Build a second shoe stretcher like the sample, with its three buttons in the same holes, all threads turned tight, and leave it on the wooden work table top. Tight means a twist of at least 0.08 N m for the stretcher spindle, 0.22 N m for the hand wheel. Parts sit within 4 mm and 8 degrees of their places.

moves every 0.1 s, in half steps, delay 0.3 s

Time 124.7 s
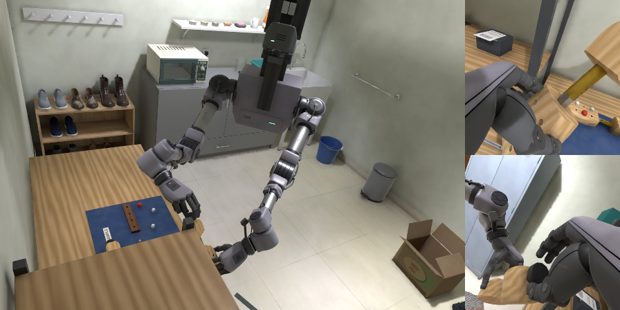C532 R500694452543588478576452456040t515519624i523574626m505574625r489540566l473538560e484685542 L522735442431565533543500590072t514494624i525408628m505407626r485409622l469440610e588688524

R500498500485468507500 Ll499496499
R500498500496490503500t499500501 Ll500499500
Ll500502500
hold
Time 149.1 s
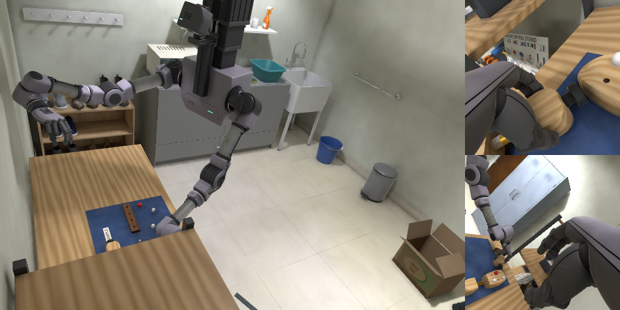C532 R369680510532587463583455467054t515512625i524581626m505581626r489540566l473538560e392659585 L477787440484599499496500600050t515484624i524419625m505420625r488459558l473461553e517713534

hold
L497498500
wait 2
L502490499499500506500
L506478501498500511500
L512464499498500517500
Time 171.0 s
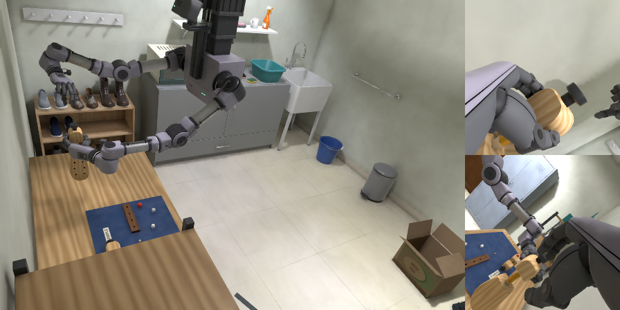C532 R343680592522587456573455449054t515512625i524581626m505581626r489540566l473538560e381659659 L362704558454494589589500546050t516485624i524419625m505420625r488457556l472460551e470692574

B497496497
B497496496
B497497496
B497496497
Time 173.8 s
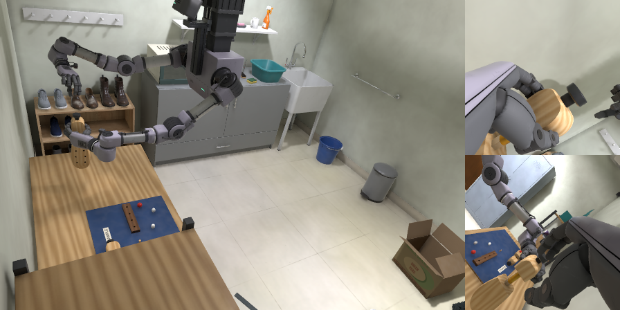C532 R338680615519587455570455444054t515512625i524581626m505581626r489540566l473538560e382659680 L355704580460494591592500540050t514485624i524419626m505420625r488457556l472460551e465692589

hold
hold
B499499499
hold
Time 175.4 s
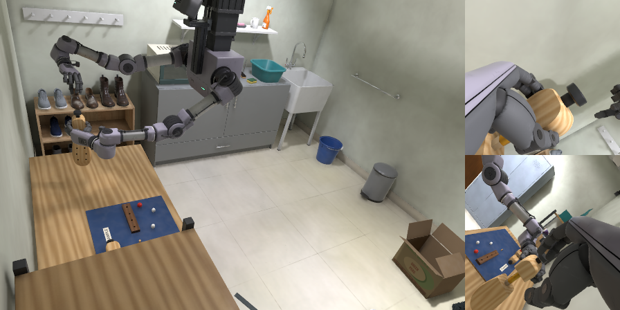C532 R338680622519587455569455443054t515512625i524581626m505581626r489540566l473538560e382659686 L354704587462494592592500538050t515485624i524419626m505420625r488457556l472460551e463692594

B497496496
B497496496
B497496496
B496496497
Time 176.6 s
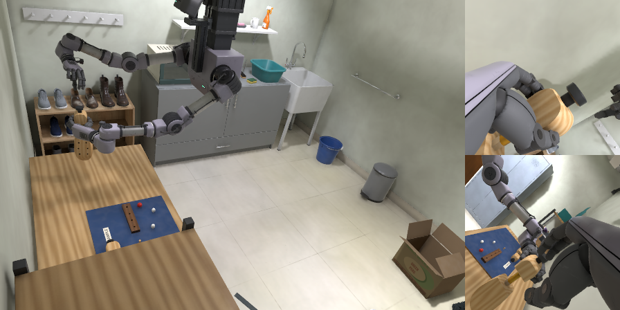C532 R336680634517587454567455440054t515512625i524581626m505581626r489540566l473538560e383659697 L351704598465494593594500535050t515485624i524419626m505420625r488457556l472460551e461692602

B497497497
B497497497
B498497497
B498497498
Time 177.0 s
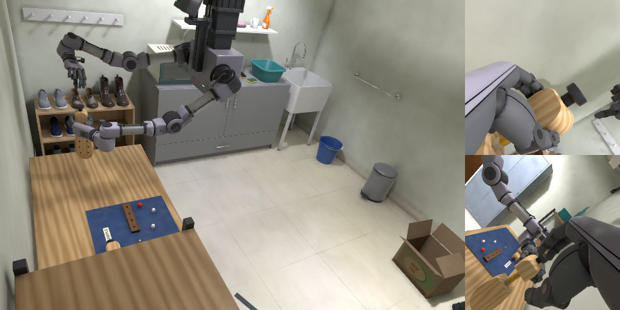C532 R336680638517587454566455440054t515512625i524581626m505581626r489540566l473538560e383659700 L351704602466494594594500534050t515485624i524419626m505420625r488457556l472460551e460692604

B498498498
B498498498
B498498498
hold
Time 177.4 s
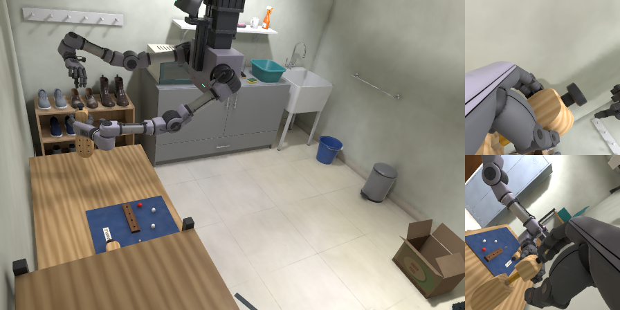C532 R336680640516587454566455439054t515512625i524581626m505581626r489540566l473538560e383659702 L350704605466494594594500534050t515485624i524419626m505420625r488457556l472460551e460692606

B499499499
hold
B499499499
hold
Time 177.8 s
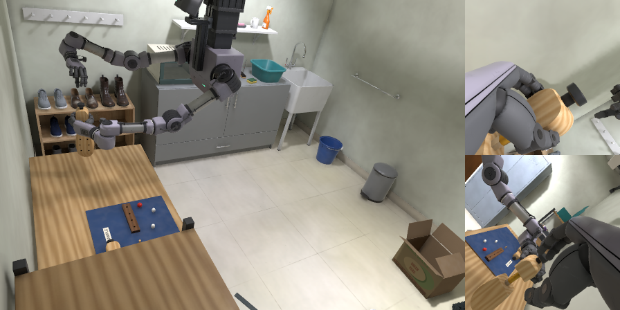C532 R336680642516587454565455439054t515512625i524581626m505581626r489540566l473538560e384659704 L350704606467494594594500533050t515485624i524419626m505420625r488457556l472460551e460692607

hold
hold
B500499499
B499498499
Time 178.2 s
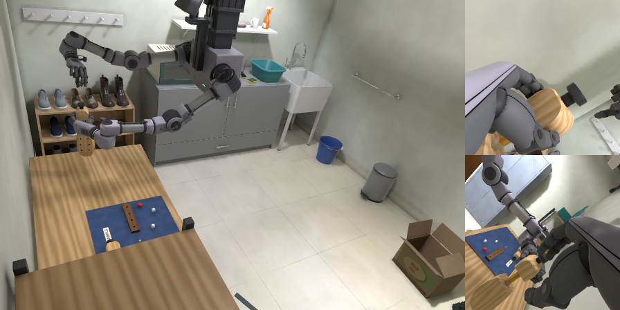C532 R336680643516587454565455439054t515512625i524581626m505581626r489540566l473538560e384659704 L350704607467494594594500533050t515485624i524419626m505420625r488457556l472460551e460692608

B498498498
B498498498
B498497498
B498497497
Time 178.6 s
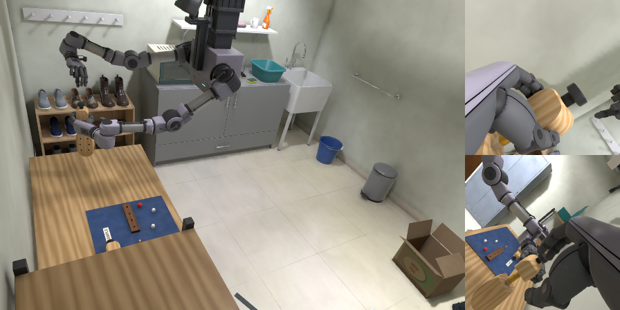C532 R336680644516587454565455439054t515512625i524581626m505581626r489540566l473538560e384659705 L350704608467494594594500533050t515485624i524419626m505420625r488457556l472460551e459692608

B498497497
B497497497
B497496497
B497496497
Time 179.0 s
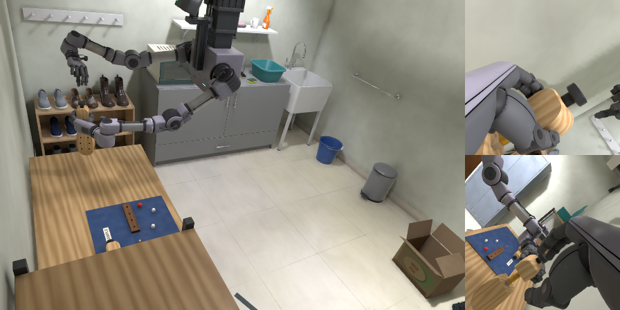C532 R335680647515587453565455438054t515512625i524581626m505581626r489540566l473538560e384659708 L349704611468494595595500532050t515485624i524419626m505420625r488457556l472460551e459692610

B497496496
B496496496
B496496496
B497496497
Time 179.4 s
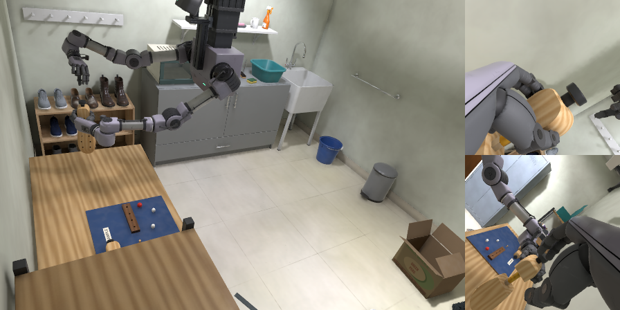C532 R335680651515587453564455437054t515512625i524581626m505581626r489540566l473538560e384659711 L349704615469494595595500531050t515485624i524419626m505420625r488457556l472460551e458692613

B497496497
B497496497
B497497497
B497497497
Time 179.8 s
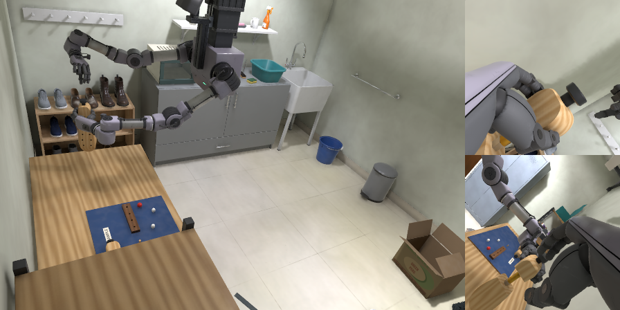C532 R335680655514587453563455437054t515512625i524581626m505581626r489540566l473538560e385659715 L348704618470494595595500530050t515485624i524419626m505420625r488457556l472460551e458692616

B498497497
B498497497
B498498498
B498498498
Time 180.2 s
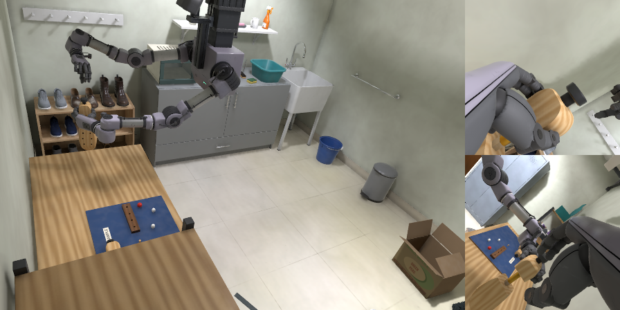C532 R335680658514587453563455436054t515512625i524581626m505581626r489540566l473538560e385659718 L348704622471494595596500529050t515485624i524419626m505420625r488457556l472460551e457692618

hold
hold
B500499500
hold
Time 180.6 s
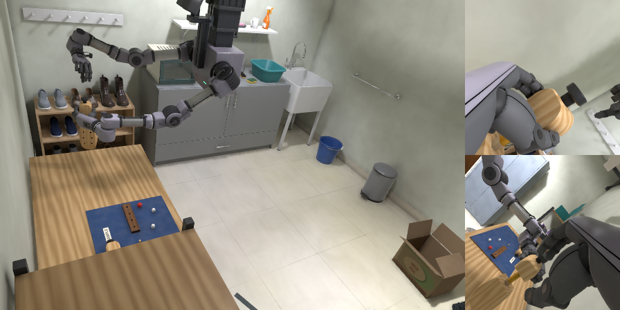C532 R335680660514587453562455436054t515512625i524581626m505581626r489540566l473538560e386659720 L348704624471494596596500529050t515485624i524419626m505420625r488457556l472460551e457692619

hold
hold
hold
hold
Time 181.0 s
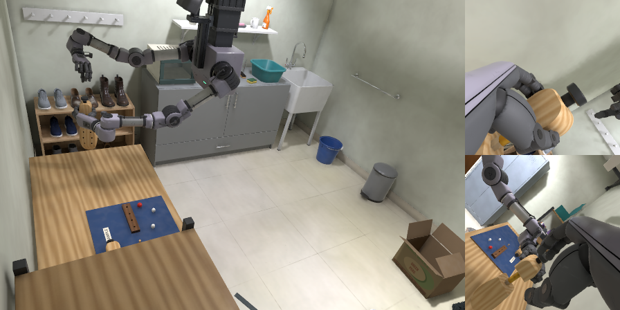C532 R335680661514587453562455436054t515512625i524581626m505581626r489540566l473538560e386659720 L347704624471494596596500529050t515485624i524419626m505420625r488457556l472460551e457692620

hold
hold
hold
hold
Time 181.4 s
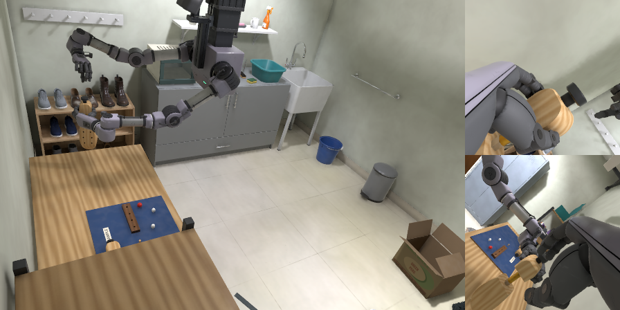C532 R335680661514587453562455436054t515512625i524581626m505581626r489540566l473538560e386659720 L347704624471494596596500529050t515485624i524419626m505420625r488457556l472460551e457692619

hold
R500502500 L500502500
R500514500e500514500 L500512500e500514500
R498528499e500528500 L498526499e500532500
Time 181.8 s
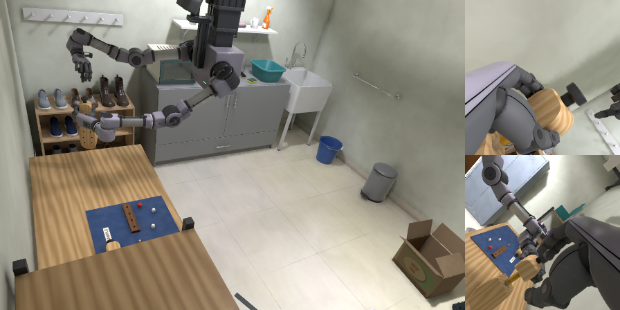C532 R335680661514587453562455436054t515512625i524581626m505581626r489540566l473538560e386659720 L347704624471494596596500529050t515485624i524419626m505420625r488457556l472460551e457692620

R500540500e500540500 L498538499e500542500
R500550500e500546500 L498548499e498540499
R500552500e500546500 L498550499e497538496
R498548499e500544500 L500546500e498540499
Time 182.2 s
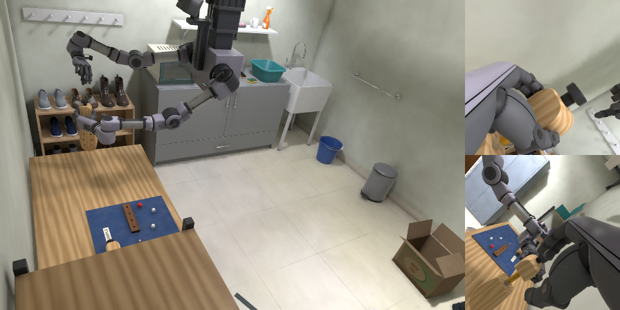C532 R335686661514587453562455436054t515512625i524581626m505581626r489540566l473538560e386665720 L347710624471494596596500529050t515485624i524419626m505420625r488457556l472460551e457698619

R498540499e500540500 L500538500e500540500
R500536500e500538500 L498536499e500538500
R500536500e500538500 L498534499e500540500
R498540499e500540500 L498538499e500540500
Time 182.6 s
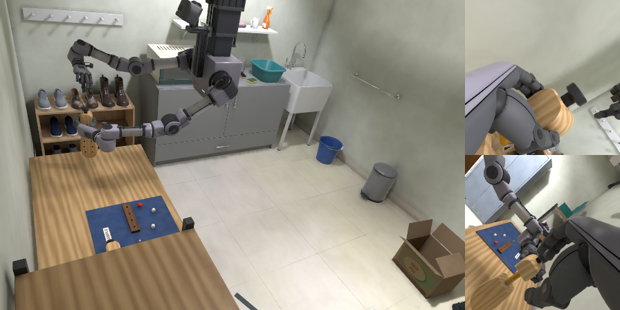C532 R335697661514587453562455436054t515512625i524581626m505581626r489540566l473538560e386675720 L348720624472494596596500528050t515485624i524419626m505420625r488457556l472460551e457707619

R498540499e500540500 L500540500e500542500
R500536500e500538500 L498534499e502540501
R500528500e500538500 L498528499e503544504
R500516500e500526500 L497514501e503536504
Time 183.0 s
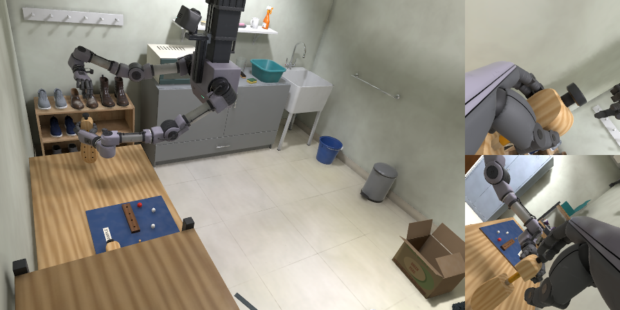C532 R335706661514587453562455436054t515512625i524581626m505581626r489540566l473538560e386683720 L348729624472494596596500528050t515485624i524419626m505420625r488457556l472460551e457715619

R498504499
hold
hold
hold
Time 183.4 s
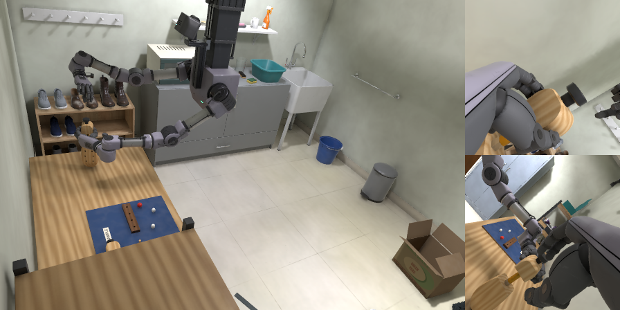C532 R335710661514587453562455436054t515512625i524581626m505581626r489540566l473538560e386689720 L347733624471494596596500529050t515485624i524419626m505420625r488457556l472460551e457722620

hold
hold
hold
hold
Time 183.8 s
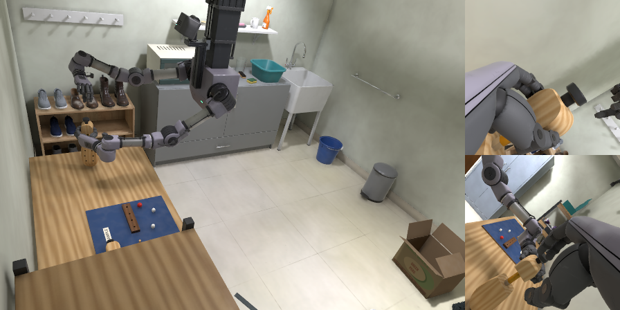C532 R335710661514587453562455436054t515512625i524581626m505581626r489540566l473538560e386689720 L347733624471494596596500529050t515485624i524419626m505420625r488457556l472460551e457722620

hold
hold
R501502498 L497502496499500502500
R502504497502502501500 L495506493500500504500
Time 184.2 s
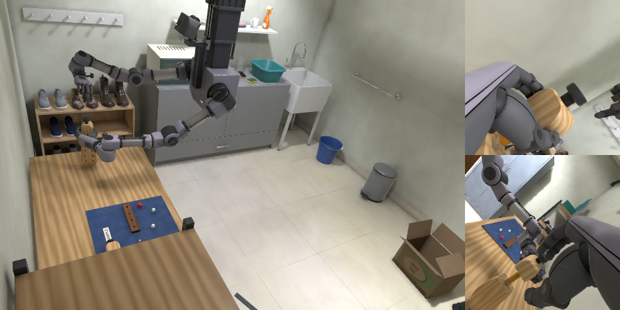C532 R335710660514587453562455436054t515512625i524581626m505581626r489540566l473538560e386689720 L347733624471494596596500529050t515485624i524419626m505420625r488457556l472460551e457722620

R501506494504502500500 L489508491
R501506494504502500500 L488506493499498502500
R498504495503502502500 L489502503496498500500
R502508497503502502500 L493502517490498497500
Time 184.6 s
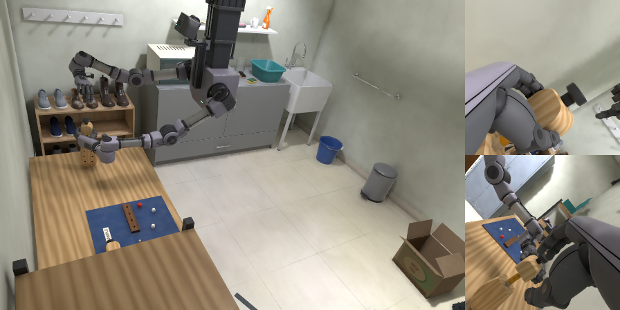C532 R335711660513588454562457434054t515512625i524581626m505581626r489540566l473538560e386690719 L346735623472493596596502529050t515485624i524419626m505420625r488457556l472460551e454717617

R503508495504502500500 L493500533485498494500
R503510495504502500500 L490500543481498494500
R502510492504502500500 L487500552478498495500
R502508492503502502500 L486504554475498495500
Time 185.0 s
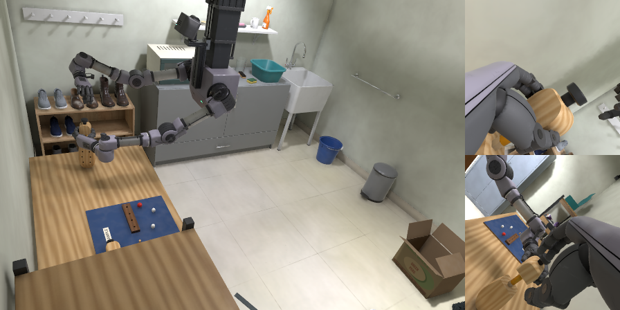C532 R336712659512589457561459432054t515512625i524581626m505581626r489540566l473538560e387692718 L344735626470501595595502530050t516485624i524419626m505420625r488457556l472460551e455720621

R503506495503502502500 L486506554473500494500
R503508495504502500500 L487506552476500494500i499517498m499518496
R500506496504502500500 L490506543481500494500i499517498m499518496
R502504497 L491506532484500496500i500517498m499518495
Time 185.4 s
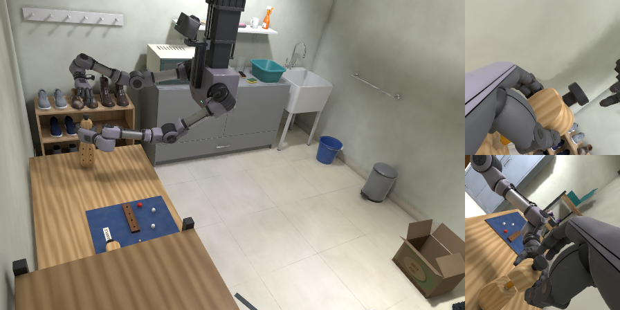C532 R336714657511591459560462430054t515512625i524581626m505581626r489540566l473538560e388694717 L341737638470520593595504530050t516485624i524419626m505420625r488457556l472460551e454724632

R502504497502500501500 L493504521489500499500i499518498m499518495
R502504497502500501500 L497504514494500499500i500518498m499518495
Li500518497m499518495
L500500500
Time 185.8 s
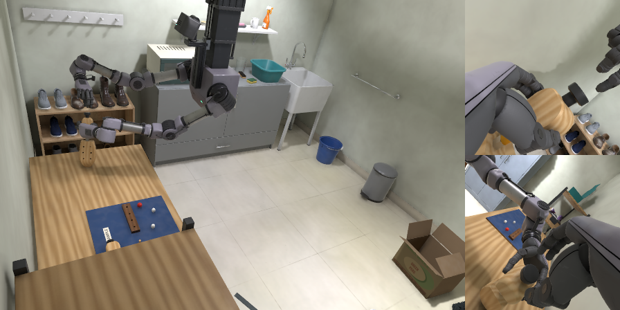C532 R337715657510592461560463429054t515512625i524581626m505581626r489540566l473538560e388694716 L340738646471532590595504530050t516485624i524419626m505420626r488457556l472460551e453724640

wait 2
Lt503465490i500517498m499518495
Li500517498m499518495
Li500517498m499518495
Li500518497m499518495
Lt502465490i500518497m499518495
Li500518498m499518495
Li500517498m499518495
R501504498t500502500i500498500m500498500 Li500517498m499518495
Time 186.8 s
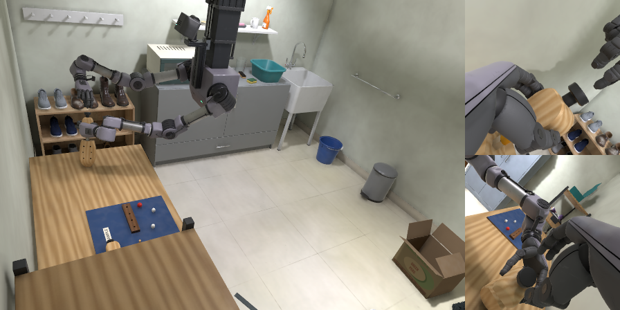C532 R337716656510592462560464429054t515512625i524581626m505581626r489540566l473538560e389694716 L339739646471533590595504530050t516485624i524419626m505420626r488457556l472460551e453724640

R504520493502502501500t500505500i500495500m500495500 Li500517497m499518495
R505536487502504501500m500495500 Li500517497m499518495
R507540483500504500500t500505500i500495500m500495500 Lt504465490i500517497m499518495
R504534484t500502500i500498500m500498500 Li500517498m499518495
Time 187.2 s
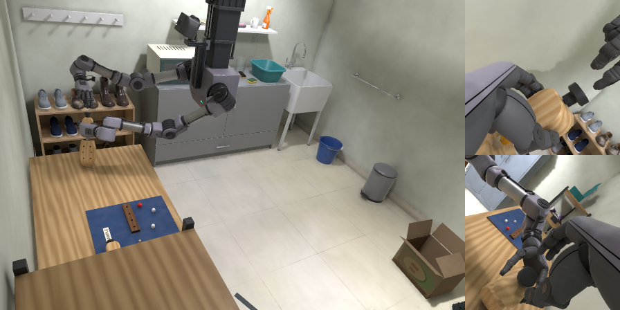C532 R337718656509592462560465428050t515514625i523579626m505579626r489540566l473538560e389696716 L339739646471533590595504530050t515485624i524419626m505420626r488457556l472460551e453724640

R502520492t500508499i500495499m500496499r500500498l500500498 Li500517498m499518495
R499506497t500501500i500499500m500499500r500499500l500499500 Li500517498m499518495
Rr500500501 Li500517498m499518495
Rr500500501l500500501 Li500517498m499518495
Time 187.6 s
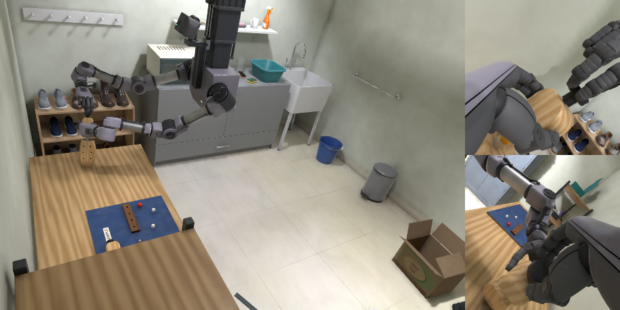C532 R338725653509592462558465427040t515519624i523575625m505575625r489540566l473538559e391699714 L339739646471533590595504530050t515485624i524419626m505420626r488457556l472460551e453724640

Rt500501500i500498500m500498500 Li500517498m499518495
Rt500505500i499495500m500495500 Li500518498m499518495
Ri499495500m500495500 Li500518498m499518495
Rt500505500i499495500m500495500 Li500517497m499518495
Rt500499500i499494500m500495500 Li500517497m499518495
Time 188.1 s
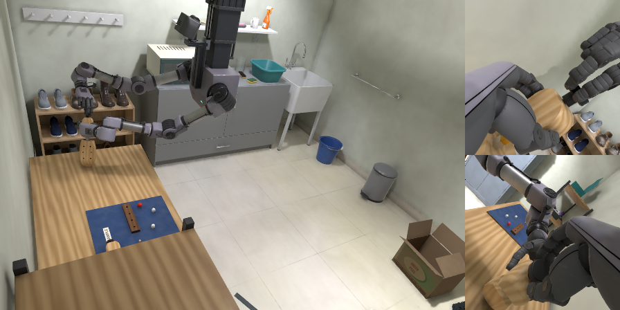C532 R338725653509592462558465427036t515521624i523572625m505572625r489540566l473538560e391699714 L339739646471533590595504530050t515485624i524419626m505420626r488457556l472460551e453724640

Rt500499500i500497500m500495500 Li500517497m499518495
Rt500502500m500499500 Li500517498m499518495
Rt501512498i500496499m500498499r500500499l500500499 Li500517498m499518495
Rt501519496i499493498m500495498r500500497l500500497 Li500517498m499518495
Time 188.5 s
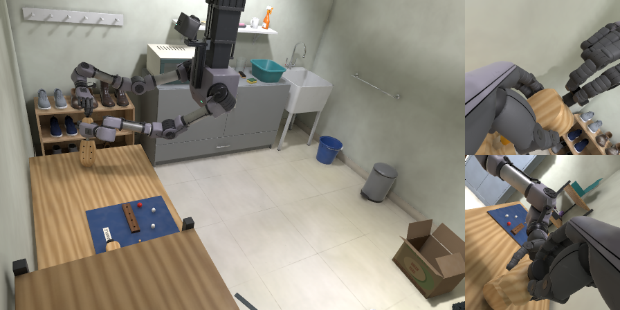C532 R338725653509592462558465427030t515522625i522567626m505567626r489540566l473538560e391699714 L339739646471533590595504530050t515485624i524419626m505420626r488457556l472460551e453724640

Rt501516496m500494497 Li500518498m499518495
Rt501516496i499491497m500492497r500500497 Li500517498m499518495
Rr500500497l500500498 Li500517497m499518494
Ri499491498l500500498 Li500517497m499518494
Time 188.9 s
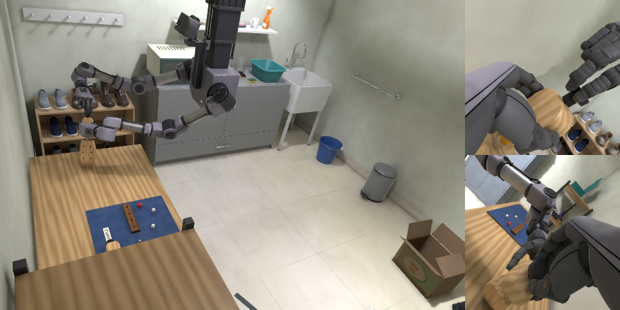C532 R338725653509592462558465427027t515525624i522568626m505567625r489540564l473538557e391699714 L339739646471533590595504530050t515485624i524419626m505420626r488457556l472460551e453724640

Rt502515496r500500497l500500498 Li500517497m499518495
Rr500500497l500500498 Li500517498m499518495
Li500517498m499518495
Rr500501497l500501498 Li500517498m499518495
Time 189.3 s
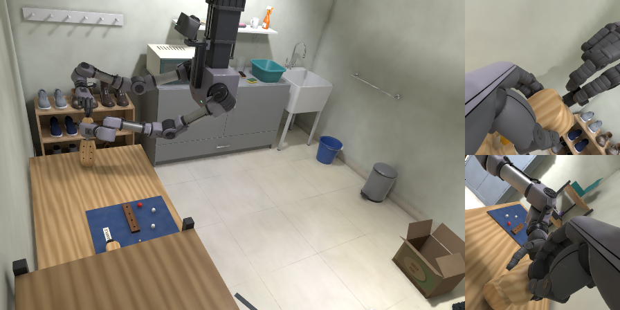C532 R338725653509592462558465427027t515525624i522567626m505567625r489540561l473538555e391699714 L339739646471533590595504530050t515485624i524419625m505420625r488457556l472460551e453724640

Lt503473494i500513499m499514497
L500500500499500502500t501491499i500504500m500505499
Rr500501499l500501499 Lt500501500i500499500m500499500
L501498498499502502500
L501498498498502503500i500499500
